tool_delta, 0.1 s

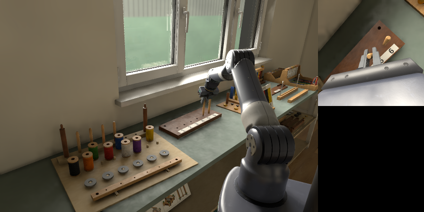R 281 526 1348, -11 87 49, 97 0 23, 12. Base. Camera 649, 0 38 92, 100 -1 0

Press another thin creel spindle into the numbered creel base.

R498500502500501500488 B500500500
